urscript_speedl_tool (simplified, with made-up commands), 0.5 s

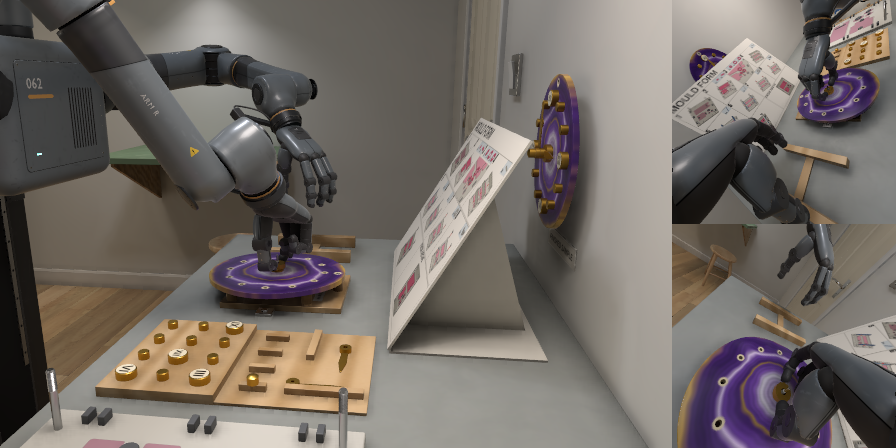R -87 281 827, 1 100 -2, 48 1 88, 13, tips 17 26 108, 26 67 109, 6 44 75, -13 40 66. L -71 212 1061, 0 100 0, -68 0 74, 82, tips 17 3 124, 28 -96 124, 6 -96 125, -17 -96 121. Base. Camera 313, 0 25 97, 100 0 0

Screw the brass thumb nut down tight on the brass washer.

right: speedl(in_tool([0.004, 0.004, -0.001, -0.01, 0.00, -0.66]), a=5)
right: rq_move(219)
right: set_thumb([0.000, 0.000, 0.000])
right: set_index([0.000, 0.000, 0.000])
right: set_middle([0.000, 0.000, 0.000])
right: set_ring([0.000, 0.000, 0.000])
left: speedl(in_tool([0.000, 0.000, 0.000, 0.00, 0.00, 0.00]), a=5)
left: rq_move(37)
left: set_thumb([0.000, 0.000, 0.000])
left: set_index([0.000, 0.000, 0.000])
left: set_middle([0.000, 0.000, 0.000])
left: set_ring([0.000, 0.000, 0.000])
set_base([0.000, 0.000, 0.000])
